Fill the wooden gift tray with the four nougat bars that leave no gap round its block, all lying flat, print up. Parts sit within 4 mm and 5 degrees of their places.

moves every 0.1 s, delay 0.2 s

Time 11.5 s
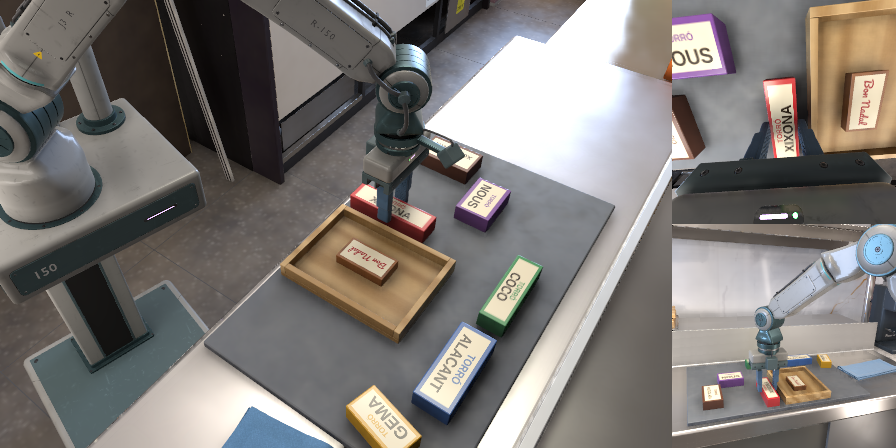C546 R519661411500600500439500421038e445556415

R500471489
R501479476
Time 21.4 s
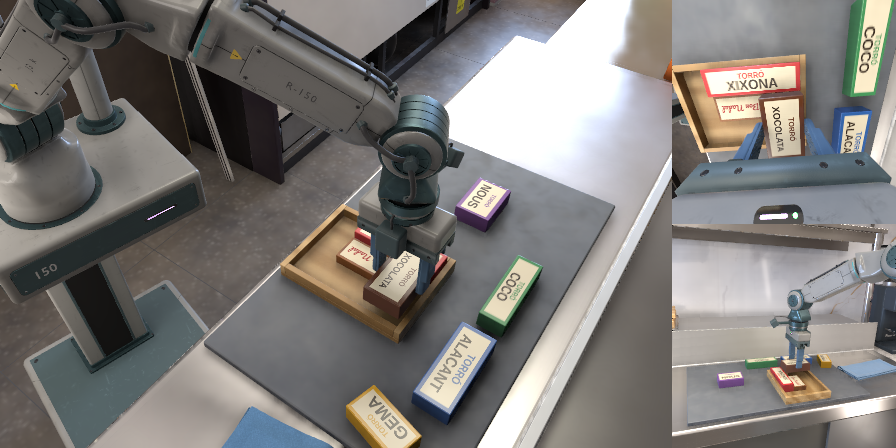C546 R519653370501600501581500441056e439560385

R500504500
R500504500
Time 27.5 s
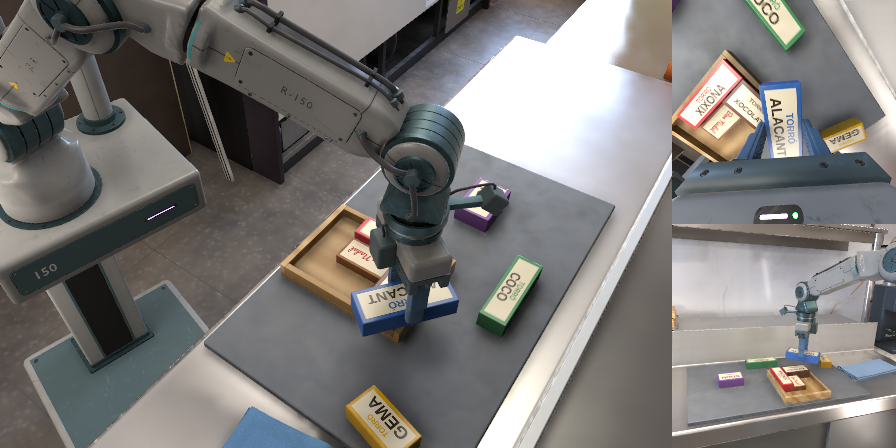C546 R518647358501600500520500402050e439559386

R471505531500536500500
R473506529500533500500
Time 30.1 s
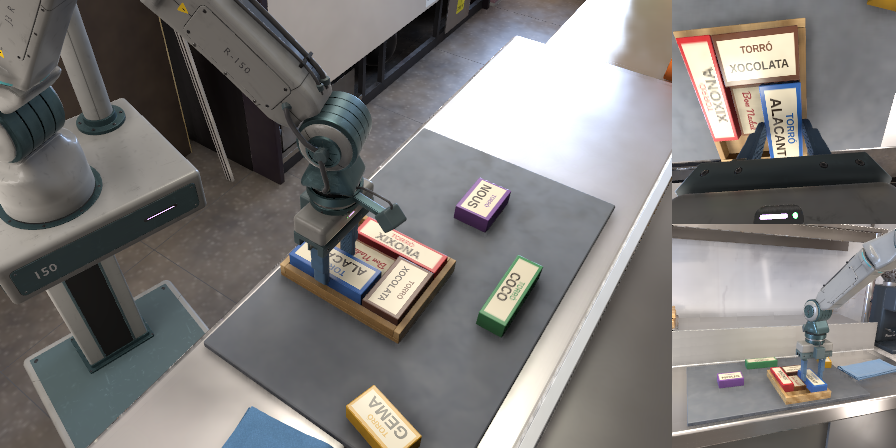C546 R497658379499600501440501420050e431547401

hold
R500501500
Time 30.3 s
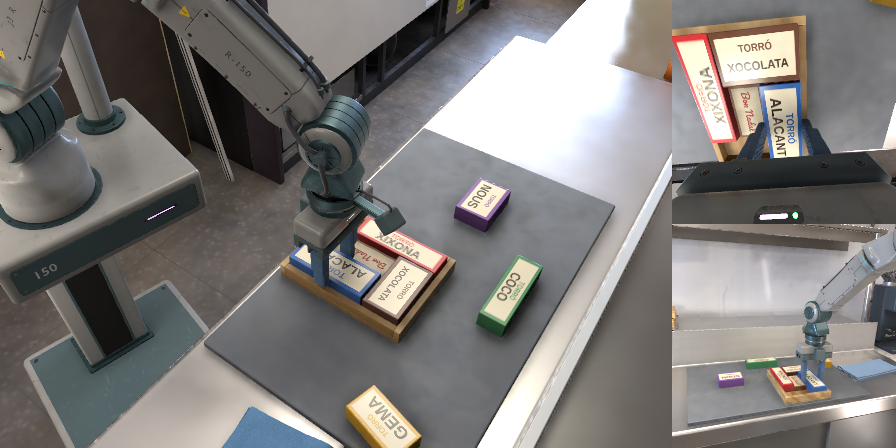C546 R497659379499600501440501420050e431547400

hold
hold
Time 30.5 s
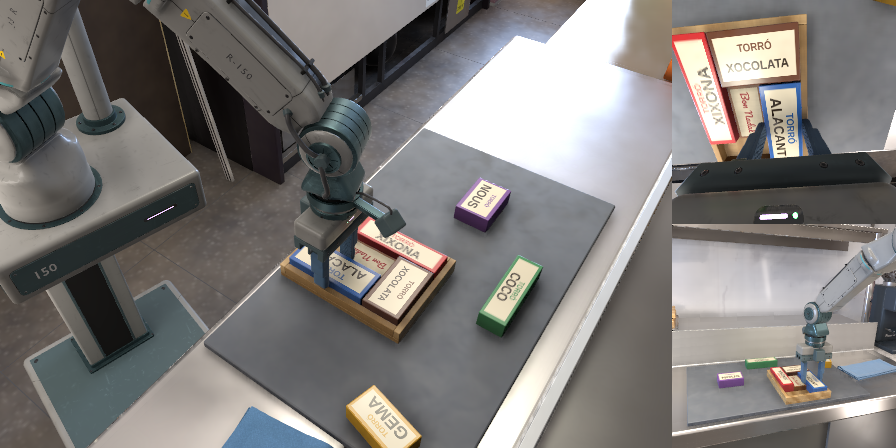C546 R497659379499600502440501420050e431547400

R500500500500500500510
R500499500
hold
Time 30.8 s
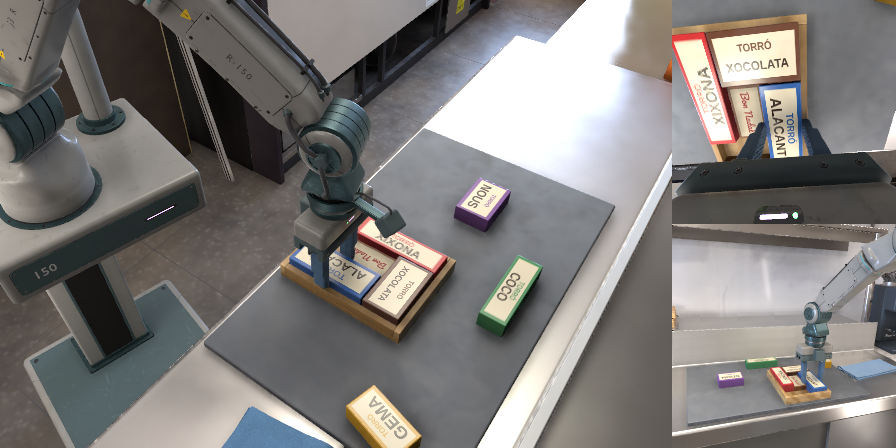C546 R497659379499600502440501420050e431547400

hold
hold
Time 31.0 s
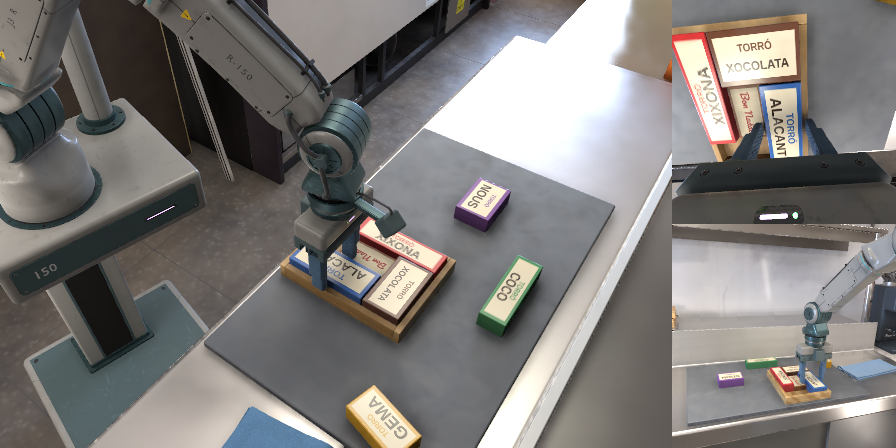C546 R497659379499600502440501420060e431547400

hold
hold
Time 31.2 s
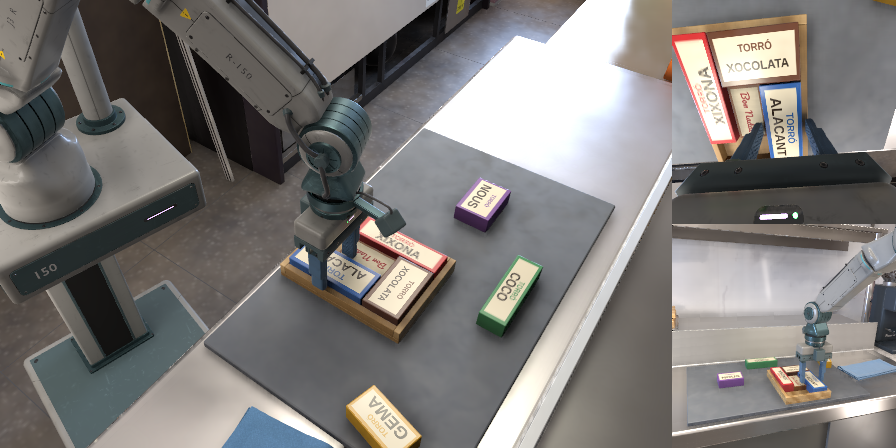C546 R497659379499600502440501420060e431547400

R500495500
R500488499
R501480494500501500500
R502475486500502500503
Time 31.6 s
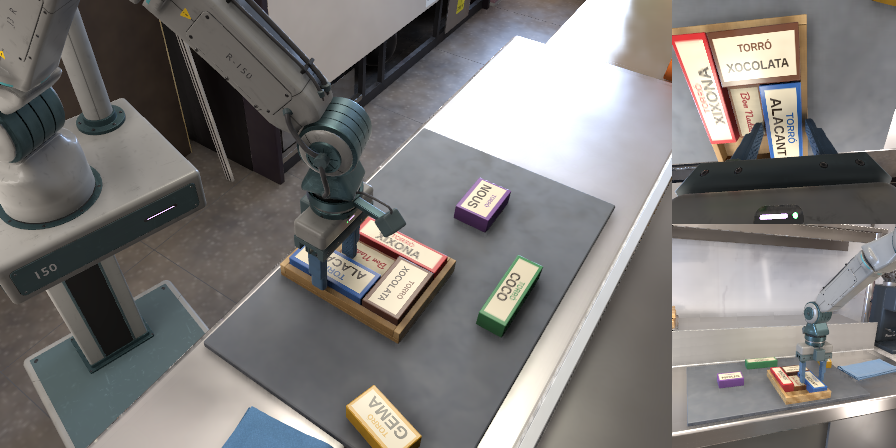C546 R497659379499600502440501420060e431547400

R506480471500504500500
R509489456500506500500
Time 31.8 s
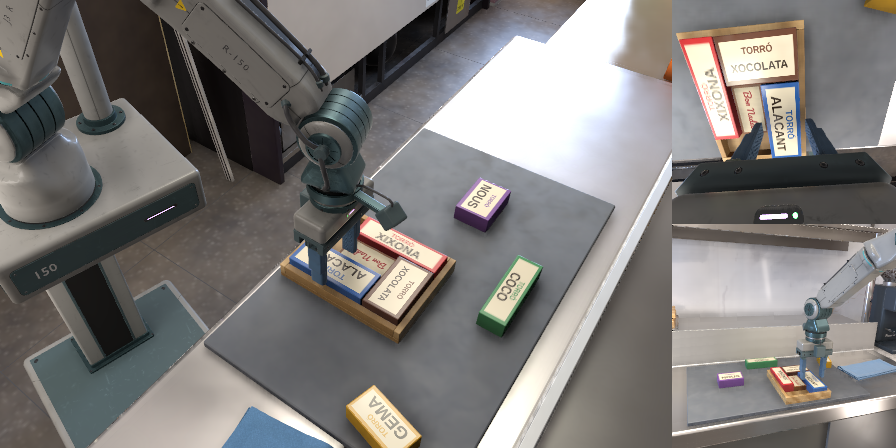C546 R497655378499600502440501420060e429546401

R511497444499508500500
R512500437499509500500
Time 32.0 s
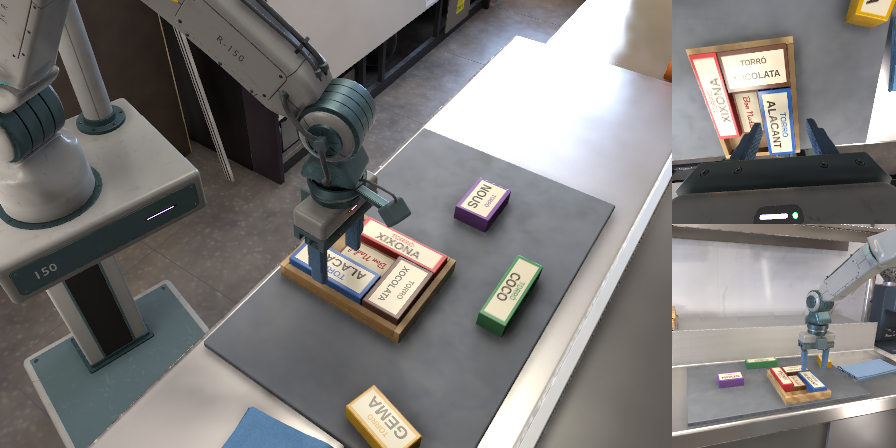C546 R498650373500600502438501422063e429546399

R513501435499509500500
R513503435499509500500
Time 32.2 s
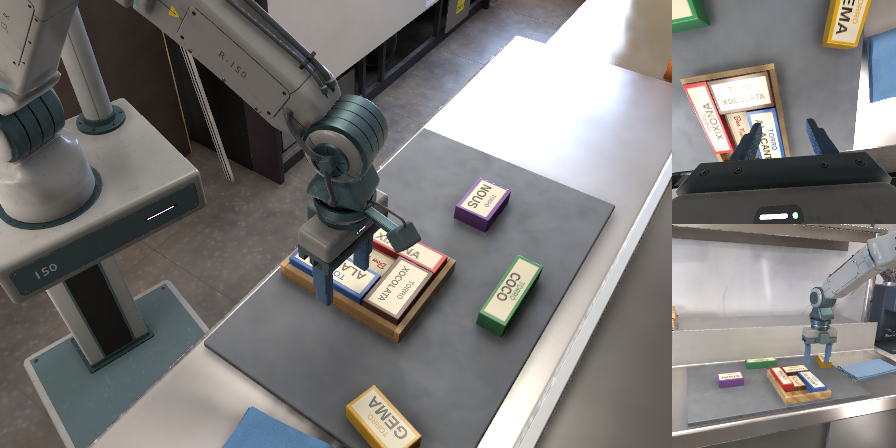C546 R501649362499600501434501425063e431549395

R512504440499508499500
R510503448499507499500
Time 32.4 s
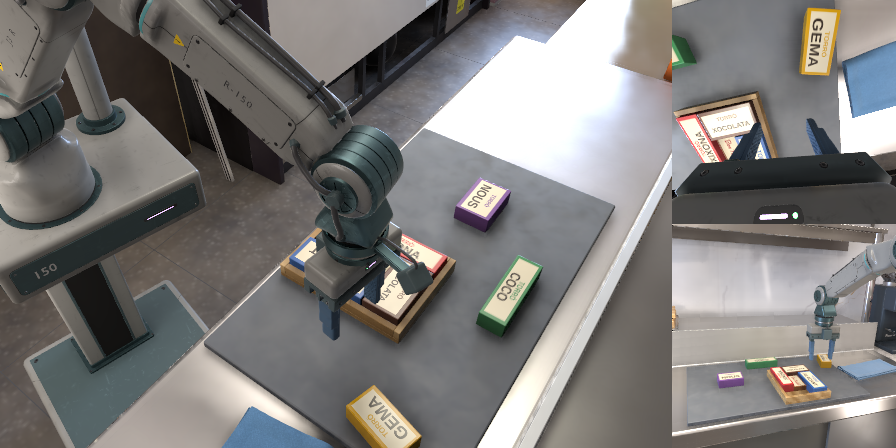C546 R503649349499600501429500430063e435555388

R507502463499505499500
R505501478499503500500
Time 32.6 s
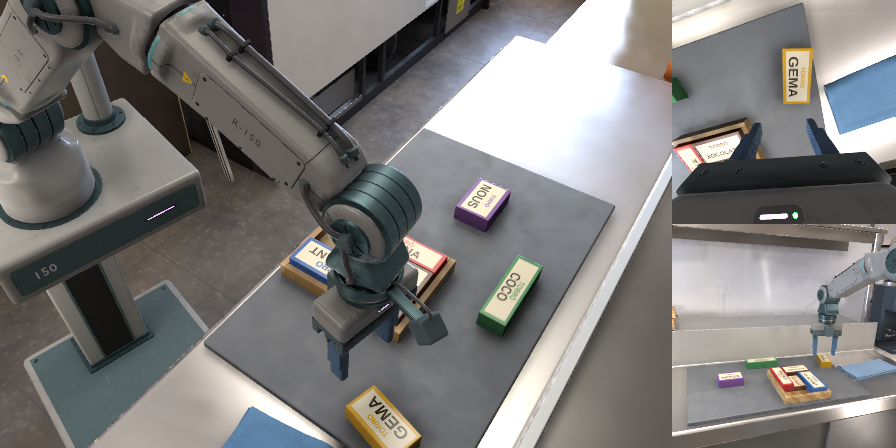C546 R506650336500600501425500434063e438561382

R503500492
hold
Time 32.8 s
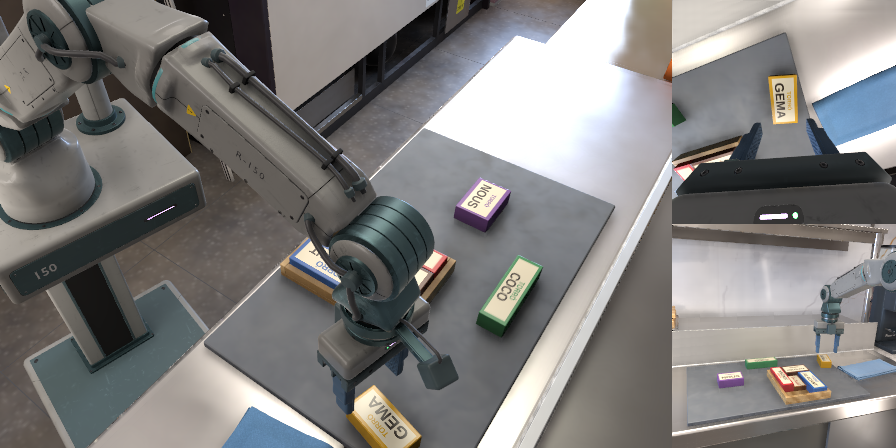C546 R508650327500600501422500437063e440567377

hold
hold
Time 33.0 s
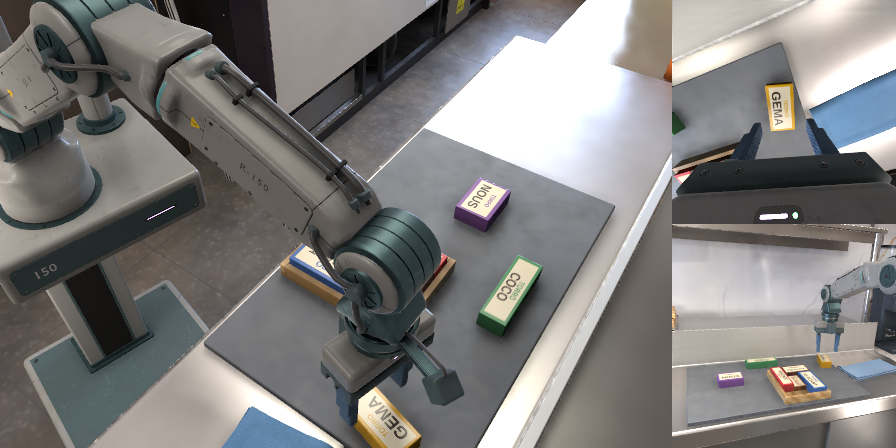C546 R508651325500600500422500438063e441569376

R501507500
R502516501500501500500
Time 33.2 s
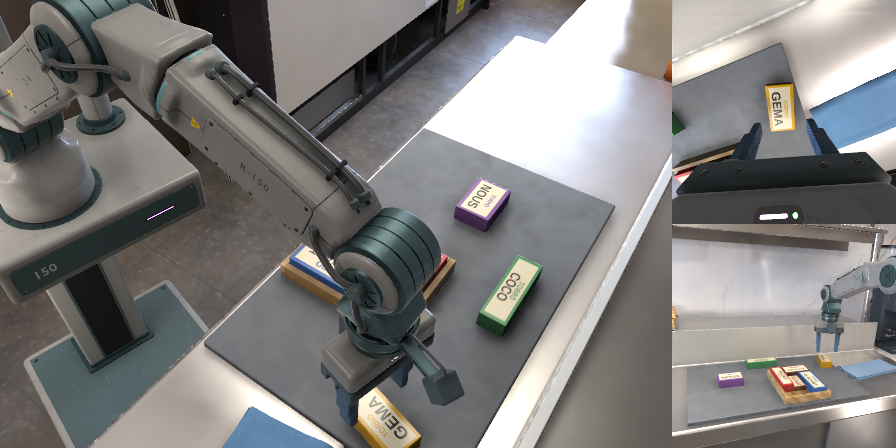C546 R508651325500600500422500438063e441569376

R502522501
R501523501
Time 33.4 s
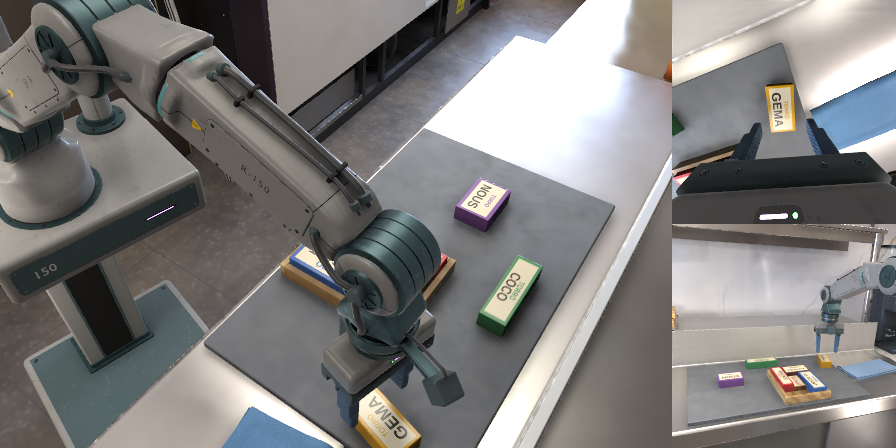C546 R509652325500600500421500438063e441569376

R500518501
R500512500
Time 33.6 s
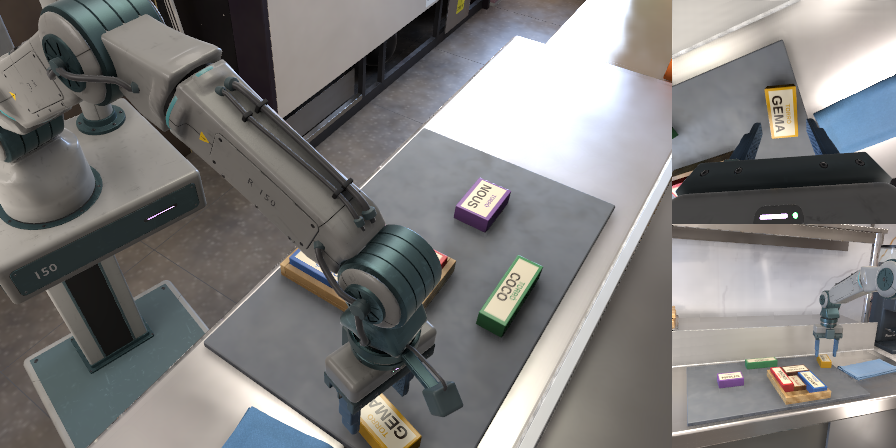C546 R509657325500600500421500439063e442571376

R500506500
R500502500
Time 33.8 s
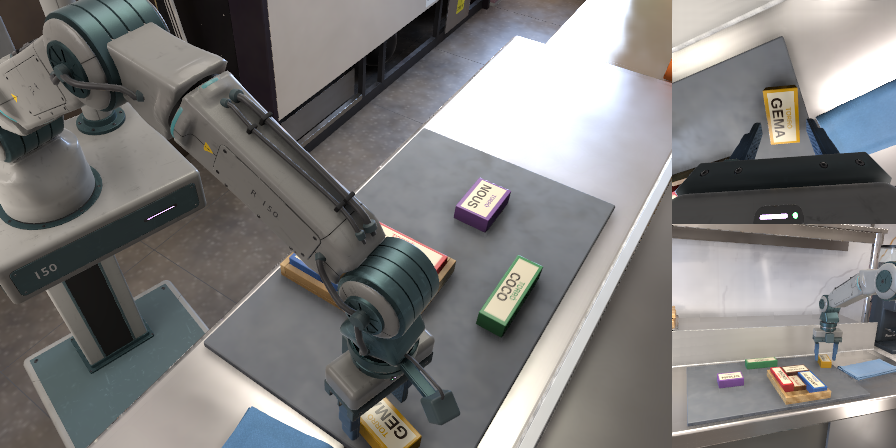C546 R509661325500600500421500439063e443572375

hold
R500499500500500500471
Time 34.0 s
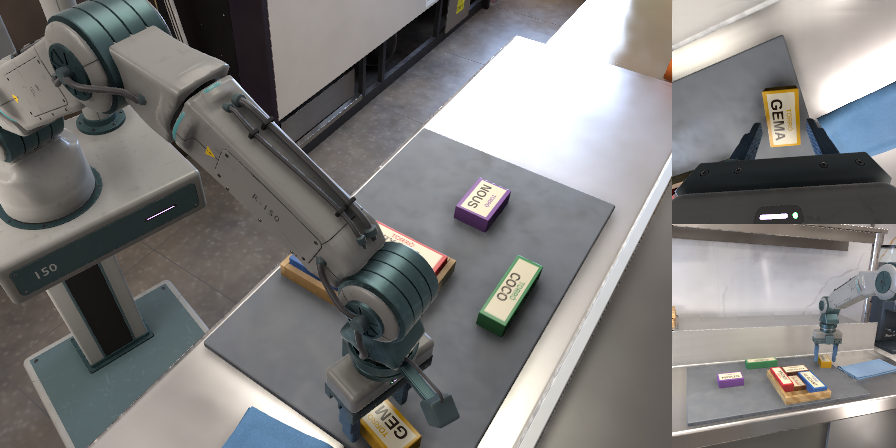C546 R509662325500600500421500439063e444572375

hold
R500500500
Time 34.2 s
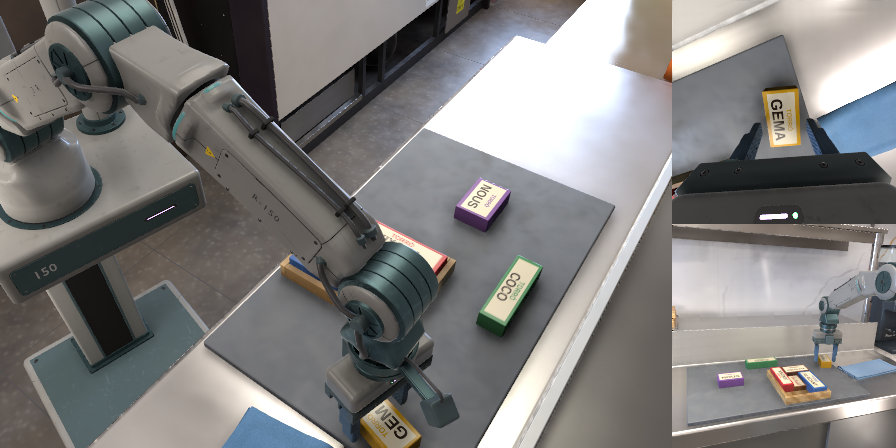C546 R509662325500600500421500439061e444572375

hold
hold
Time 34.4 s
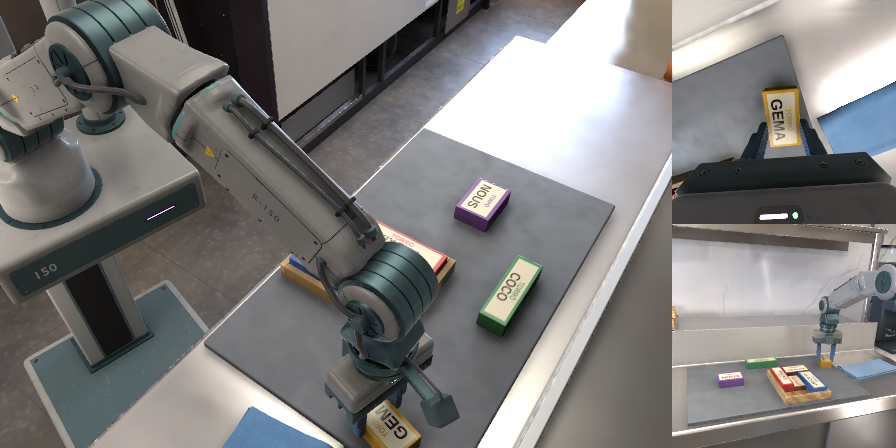C546 R509661325500600500421500439044e444572375

hold
R499493504500497500500
R498484510500493500500
R497471521500485500500
R495464531500476500500
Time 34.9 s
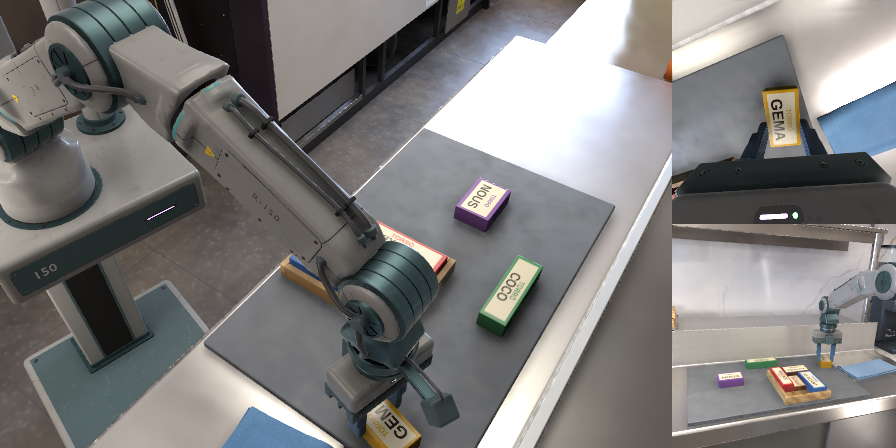C546 R509661326500600500422500438044e443572375

R493469540500470500500
R492481545501467500500
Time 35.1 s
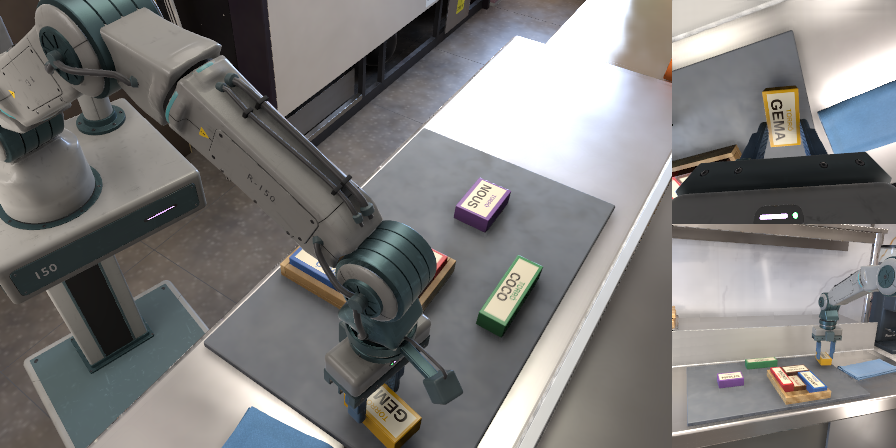C546 R509656330500600500428500431044e441567378

R492492547501465501500
R492497547501465501500
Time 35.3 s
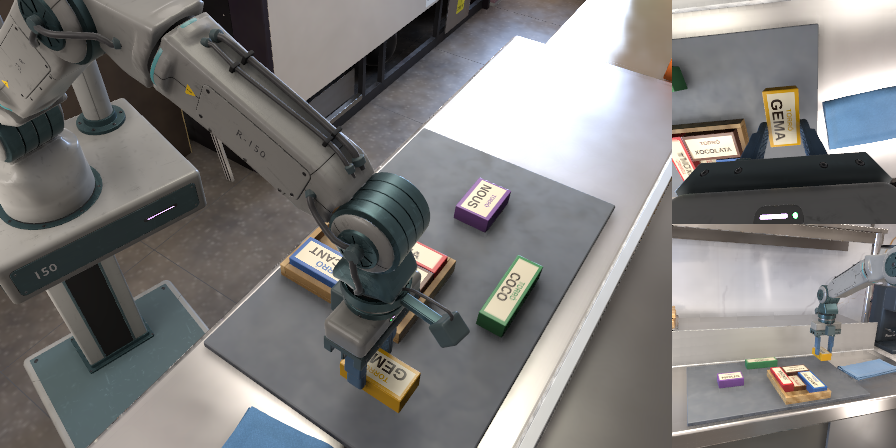C546 R507649338500600499444500417044e437560382

R492499547501465500500
R492499547501465500500
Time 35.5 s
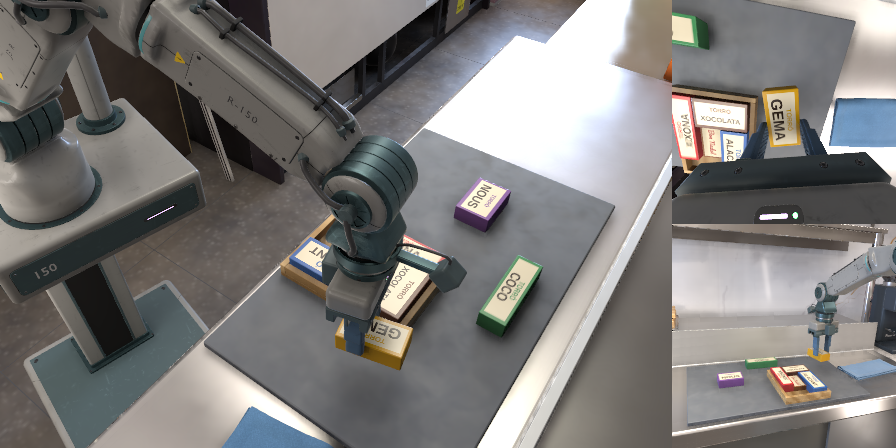C546 R506647347500600500466500406044e434555386

R492499547501465500500
R493500547500465500500
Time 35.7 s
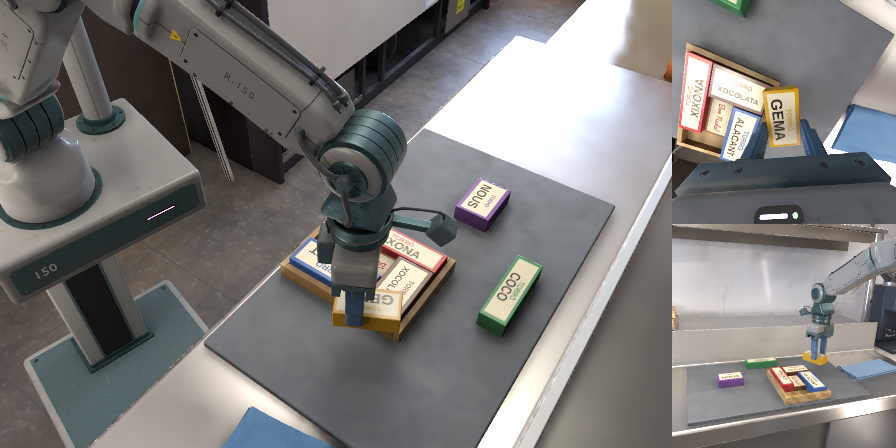C546 R504647357500600500491500400044e431551389

R492501547500465500500
R492502547500465501500
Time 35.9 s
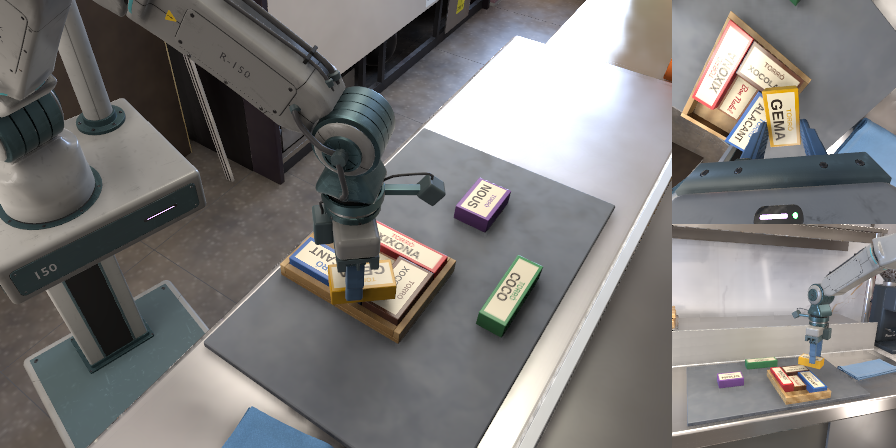C546 R502647367500600500516500401044e428548391

R493503545501466501500
R494505542501469500500
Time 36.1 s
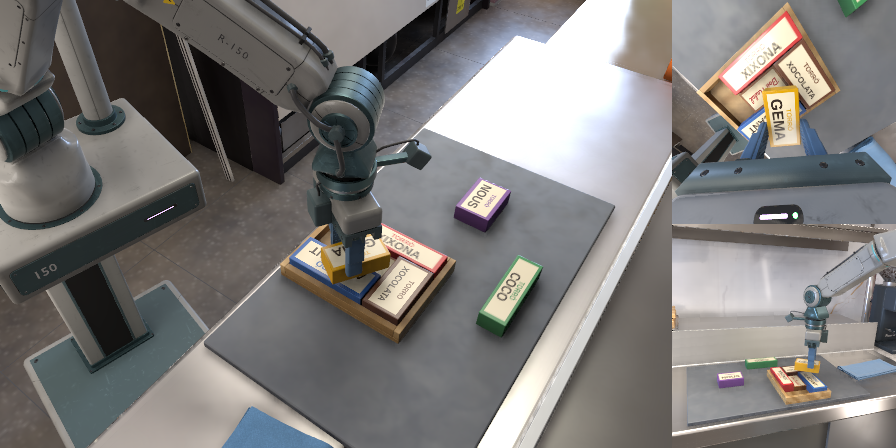C546 R500647376500600500540500409044e426546394

R494507532501476500500
R496507521500484500500
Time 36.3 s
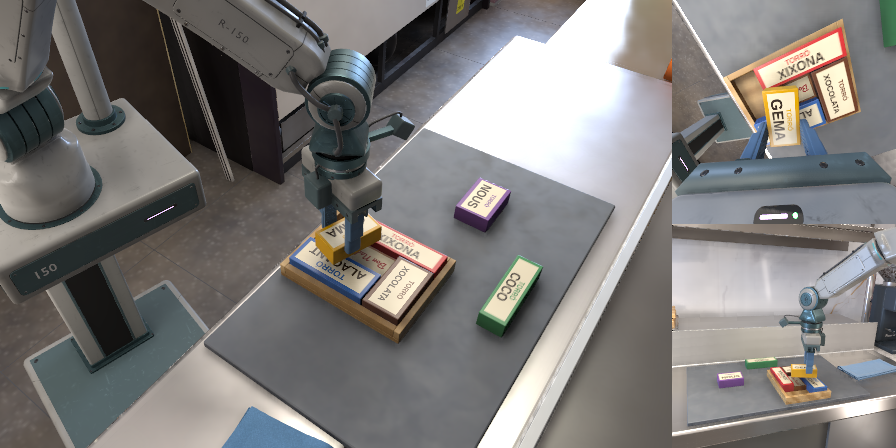C546 R499648386500600500562500421044e424544396

R498505510500492500500
R499503504
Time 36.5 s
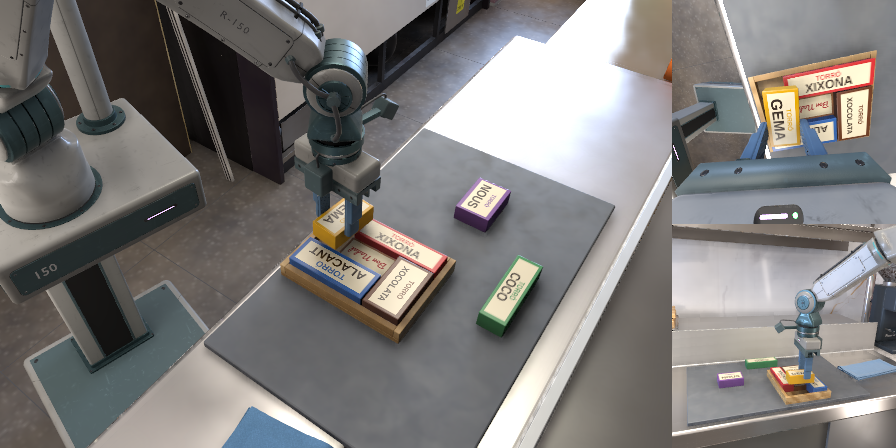C546 R498649393500600500575500434044e424543398

hold
R500500500
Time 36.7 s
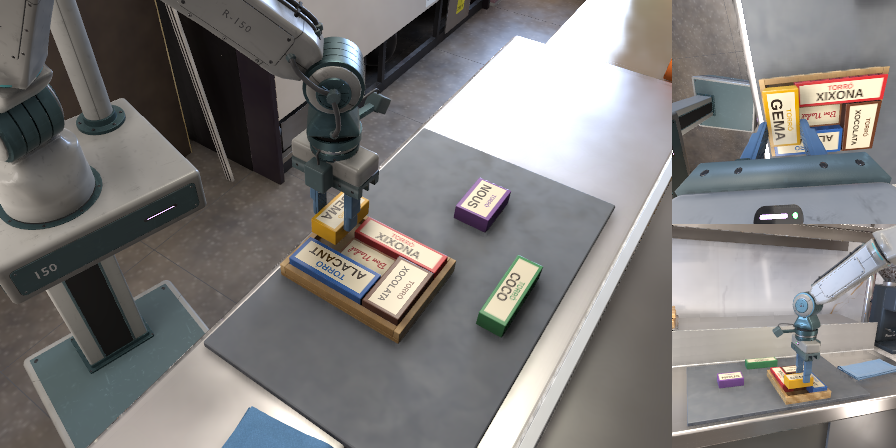C546 R497650396500600500580500440044e424543398

hold
hold
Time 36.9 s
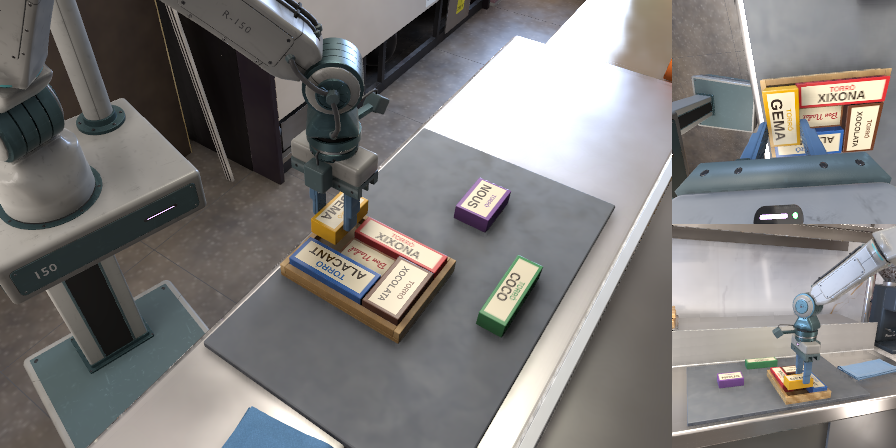C546 R497651396500600500580500440044e424543398

hold
R499501499
R499502499501499499500
R499504499
R500504500
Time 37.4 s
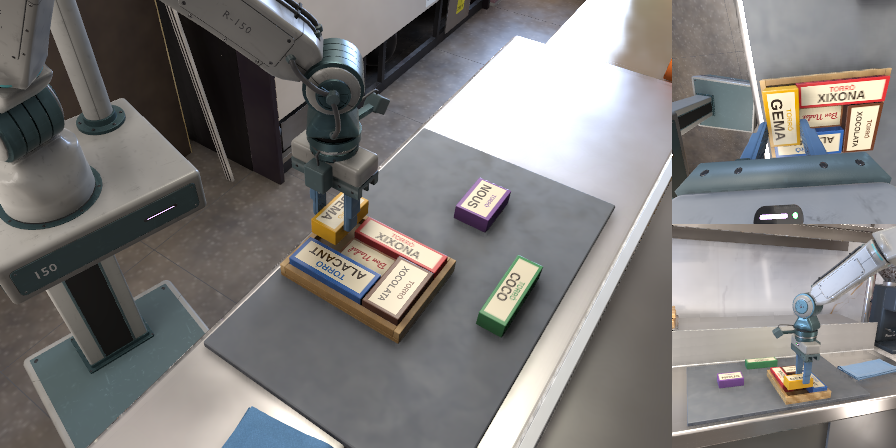C546 R497651396500600500580500440044e424543398

R500505501
R500505501
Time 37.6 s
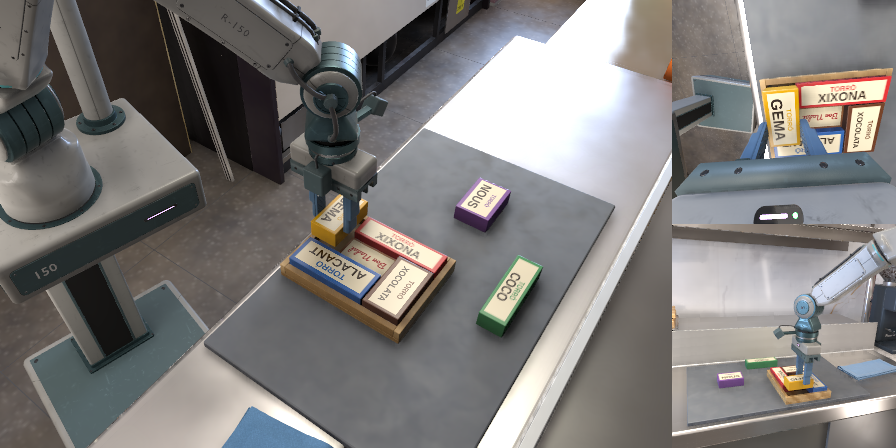C546 R497652396501600501580500440044e424544398

R499506500
R499505500
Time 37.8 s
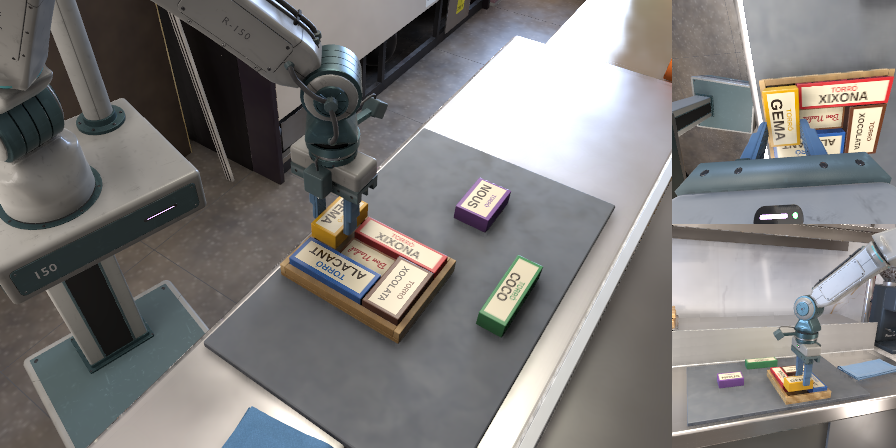C546 R497653396501600501580500440044e424544397

R500505500
R500505500
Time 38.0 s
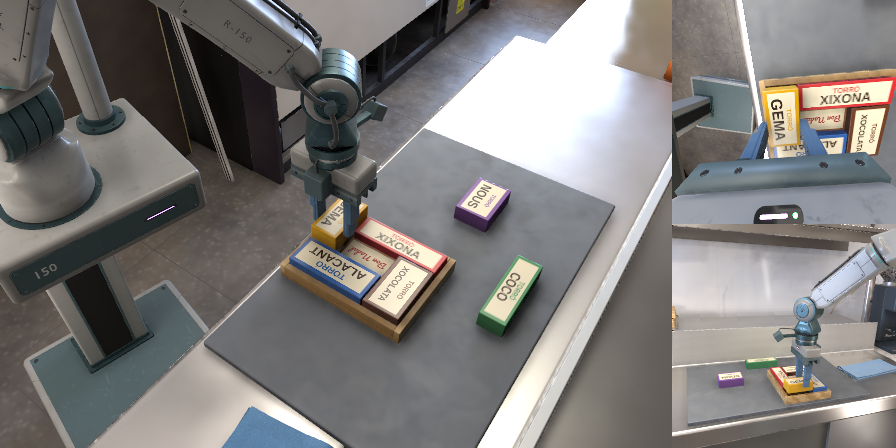C546 R497654396501600501580500440044e425544397

R500505499
R500505499
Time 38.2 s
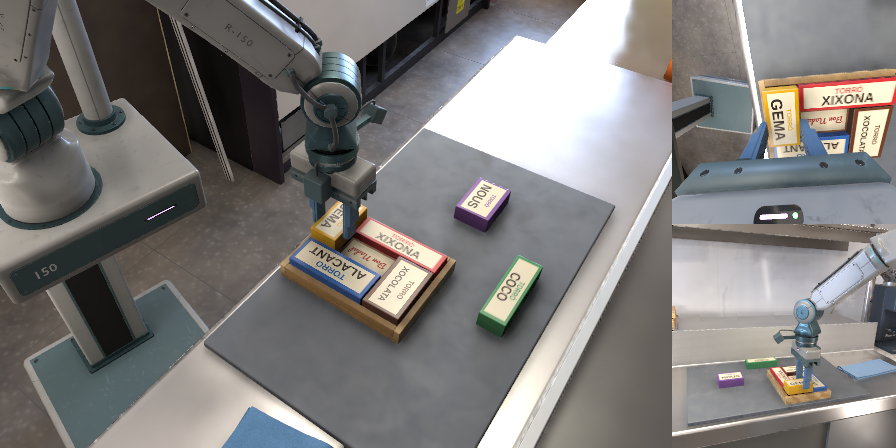C546 R497655396501600501580500440044e425545397

R500505500
R500505500
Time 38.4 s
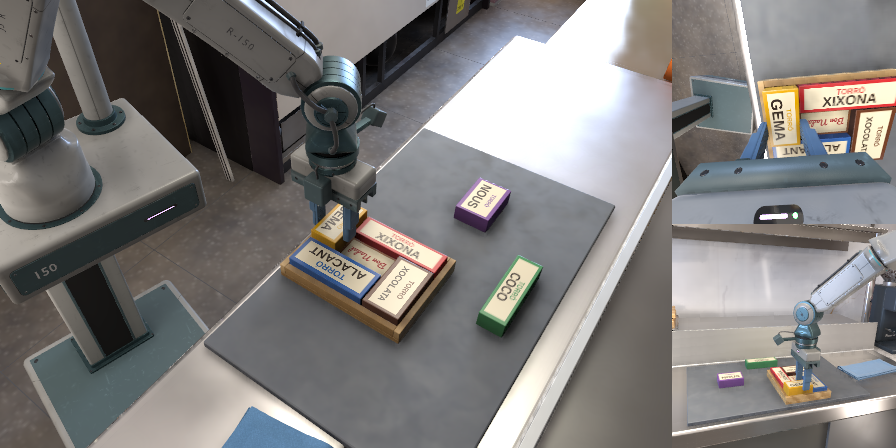C546 R497656396501600501580500440044e426545397

R500505500
R499505500
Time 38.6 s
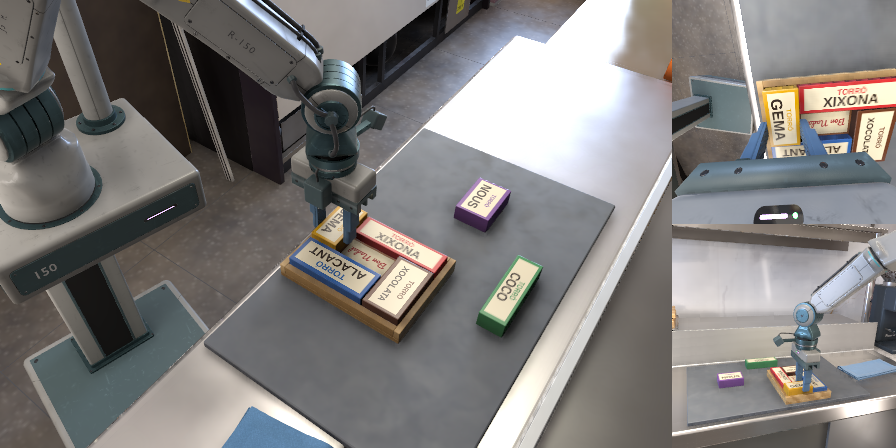C546 R497657396501600501580500440044e427546396

hold
hold
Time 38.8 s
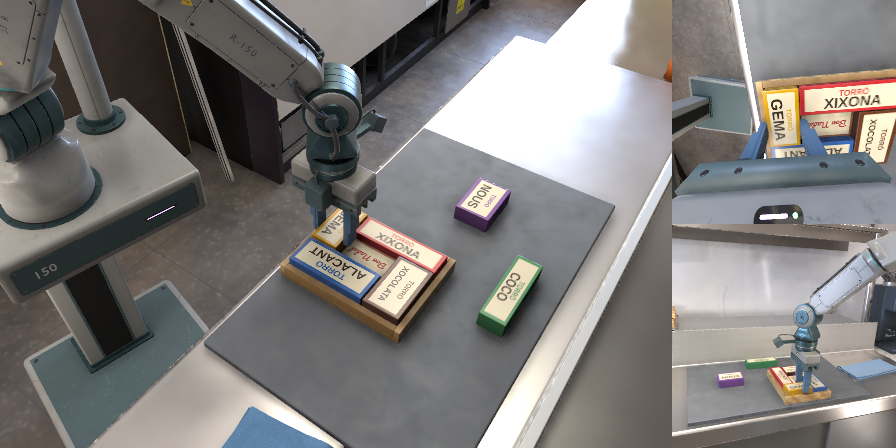C546 R497659396501600501580500440044e427546396

hold
R500500500500500500510
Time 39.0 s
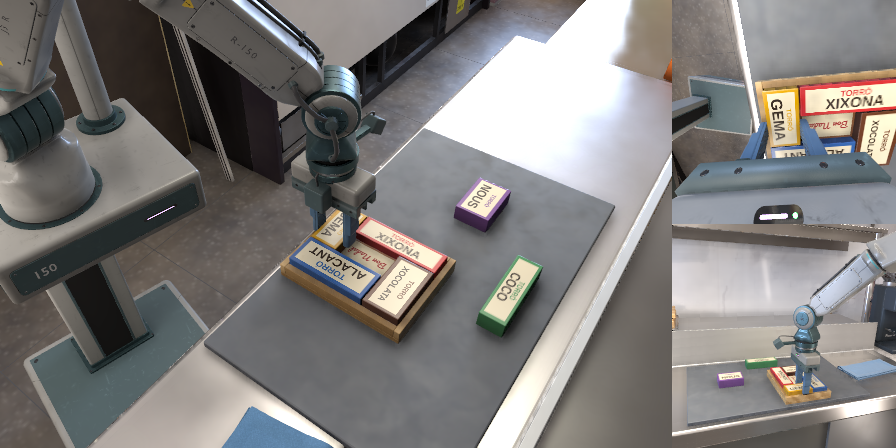C546 R497659396501600501580500440044e427546396

hold
R500499500
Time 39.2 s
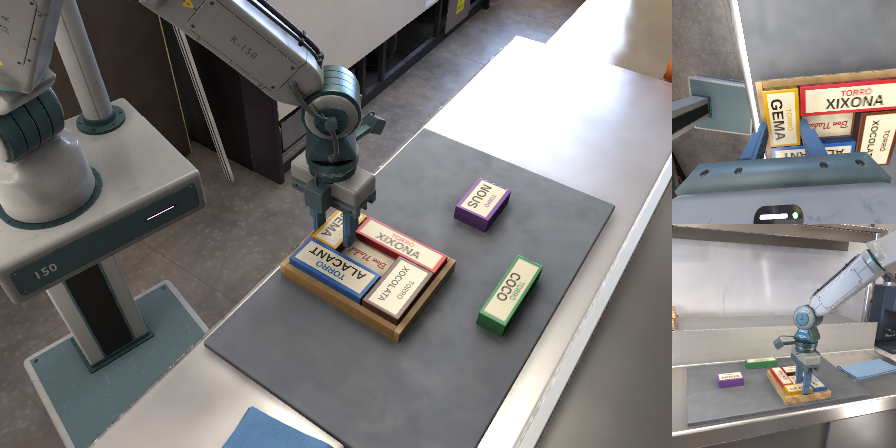C546 R497659396501600501580500440044e427546396

hold
hold
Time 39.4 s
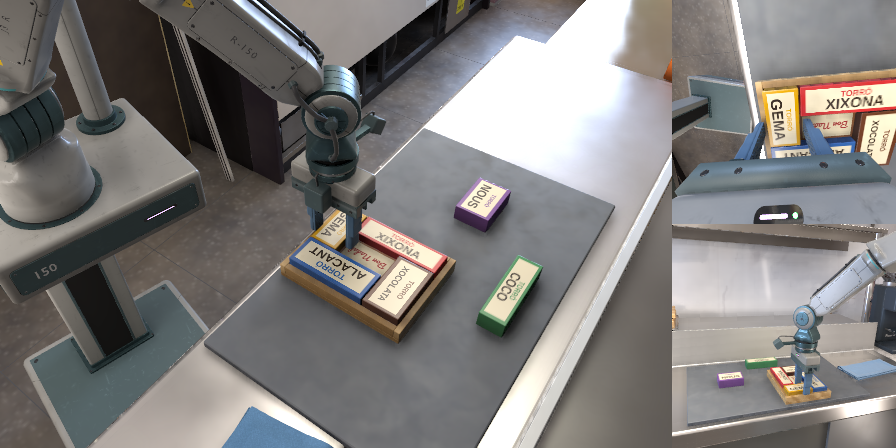C546 R497659396501600501580500440054e427546396

hold
hold
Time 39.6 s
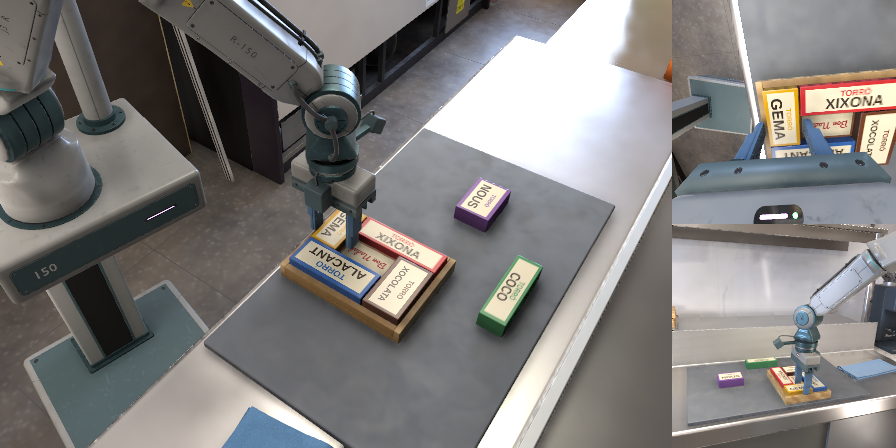C546 R497659396501600501580500440054e427546396

hold
R500491500
R499479500
R496463501
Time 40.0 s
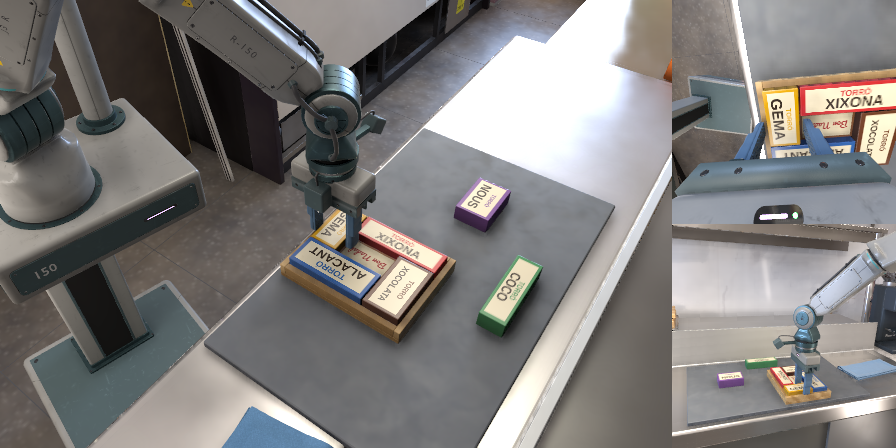C546 R497659396501600501580500440054e427546396

R491452502500500500540
R484445504500500500540
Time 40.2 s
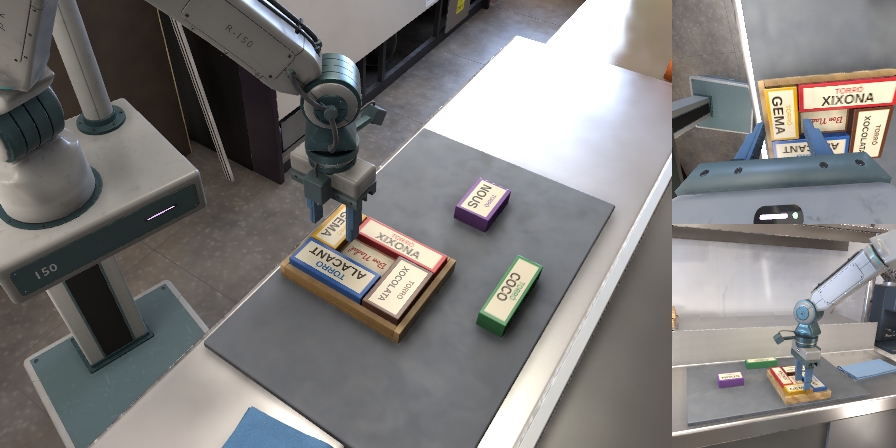C546 R497654396501600501580500440054e425545397

R478446505500500500540
R480457505500500500516
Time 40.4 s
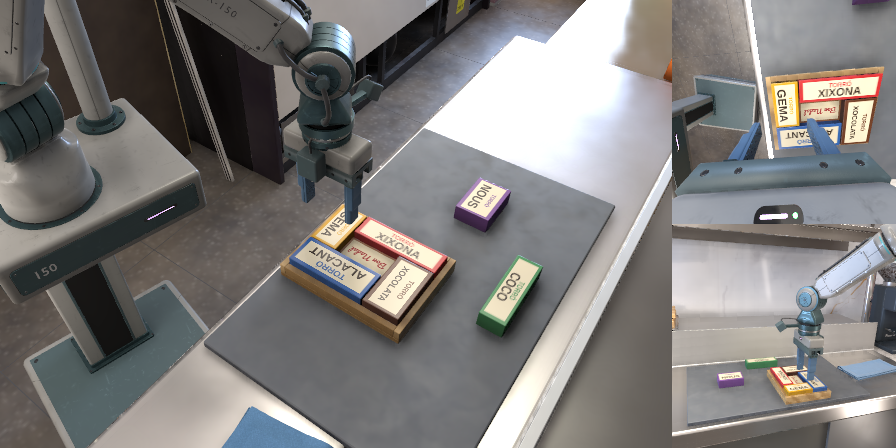C546 R494643396501600500580499440081e420541399

R486471504
R494486502501500501500
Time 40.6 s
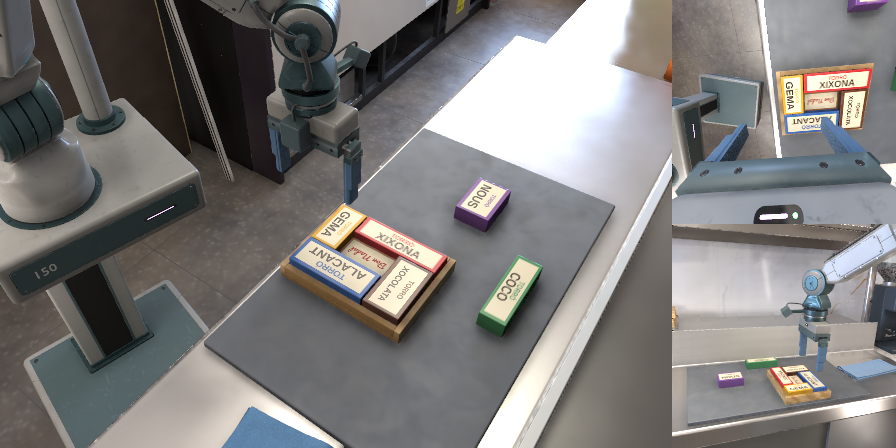C546 R490632397502600500580499440110e412536404

hold
hold
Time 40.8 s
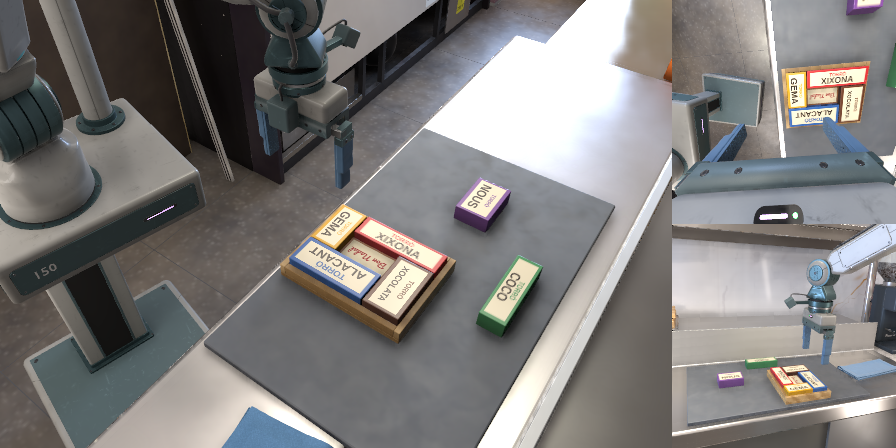C546 R487627398502600500580499440110e407534407

hold
hold
